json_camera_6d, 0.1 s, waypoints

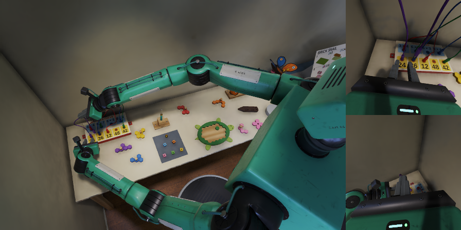R -422 3 936, -83 36 43, -10 -85 52, 0. L -444 137 1080, -25 -36 90, 96 -19 19, 24. Base. Camera 1108, 6 -53 -85
{"right": {"position": [-0.422, 0.003, 0.936], "rotation": [-0.555, -0.384, -0.738, -0.103, -0.849, 0.519], "gripper": 0.000}, "left": {"position": [-0.444, 0.137, 1.080], "rotation": [-0.099, -0.914, -0.393, 0.963, -0.188, 0.195], "gripper": 0.024}, "base": [0.000, 0.000, 0.000]}

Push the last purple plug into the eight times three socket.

{"right": {"position": [-0.407, 0.007, 0.940], "rotation": [-0.556, -0.382, -0.738, -0.110, -0.846, 0.521], "gripper": 0.000}, "left": {"position": [-0.419, 0.143, 1.054], "rotation": [-0.108, -0.916, -0.386, 0.964, -0.191, 0.184], "gripper": 0.035}, "base": [0.000, 0.000, 0.000]}
